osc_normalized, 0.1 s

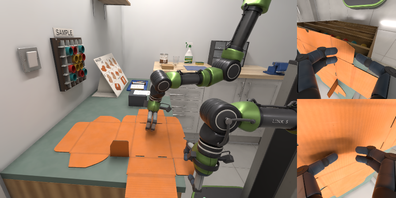R 538 -45 834, 17 40 -90, -7 91 40, 38, tips 0 -28 128, 12 28 130, -12 28 130. L 403 178 838, 12 -50 -86, 7 87 -49, 40, tips 0 29 130, 12 -28 130, -12 -28 130. Base. Camera 547 569 1240, -1 -93 -38, -100 -1 3

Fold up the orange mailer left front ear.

[0.000, 0.000, 0.000, 0.000, 0.000, 0.000, 0.07, 0.000, 0.000, 0.000, 0.000, 0.000, 0.000, 0.000, 0.000, 0.000, -0.005, -0.011, 0.002, 0.000, 0.000, 0.000, 0.37, 0.000, 0.000, 0.000, 0.000, 0.000, 0.000, 0.000, 0.000, 0.000, 0.000, 0.000, 0.000]
